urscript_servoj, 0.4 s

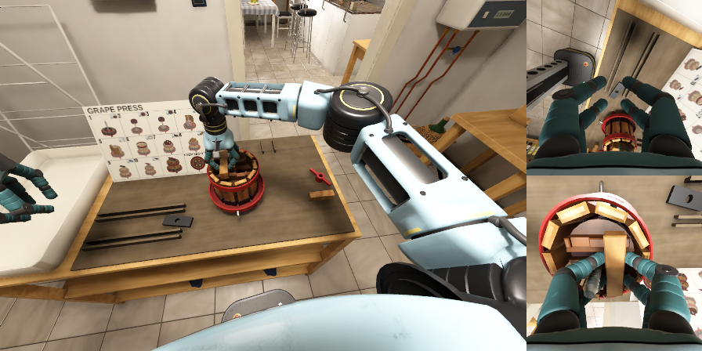R joints 97 6 -100 65 -80 83 154, 534 11 1038, 1 2 -100, 11 99 2, 20, tips 19 -17 130, 19 19 131, -19 19 131, -19 -17 131. L joints 107 81 -87 111 -81 107 45, 403 380 1152, 0 0 -100, 97 24 0, 20, tips 19 18 131, 19 -18 131, -19 -18 131, -19 17 131. Torso joints 770. Base. Camera 127 -16 1463, 60 -15 -79, -25 -97 0
servoj([1.6856, 0.1036, -1.7444, 1.1327, -1.4009, 1.4502, 2.6957]) # right
rq_move(209) # right
set_thumb([0.019, -0.017, 0.130]) # right
set_index([0.019, 0.019, 0.131]) # right
set_middle([-0.019, 0.019, 0.131]) # right
set_ring([-0.019, -0.017, 0.131]) # right
servoj([1.8624, 1.4167, -1.5186, 1.9314, -1.4069, 1.8672, 0.7778]) # left
rq_move(209) # left
set_thumb([0.019, 0.018, 0.131]) # left
set_index([0.019, -0.018, 0.131]) # left
set_middle([-0.019, -0.018, 0.131]) # left
set_ring([-0.019, 0.017, 0.131]) # left
set_torso([0.770])
set_base([0.000, 0.000, 0.0000])

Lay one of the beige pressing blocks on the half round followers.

servoj([1.6818, 0.1054, -1.7476, 1.1355, -1.4043, 1.4455, 2.6960]) # right
rq_move(244) # right
set_thumb([0.019, -0.003, 0.125]) # right
set_index([0.019, -0.005, 0.120]) # right
set_middle([-0.019, -0.005, 0.120]) # right
set_ring([-0.019, 0.006, 0.120]) # right
servoj([1.8628, 1.4158, -1.5182, 1.9318, -1.4064, 1.8679, 0.7792]) # left
set_middle([-0.019, -0.017, 0.131]) # left
set_ring([-0.019, 0.018, 0.131]) # left
set_base([0.000, 0.000, -0.0002])
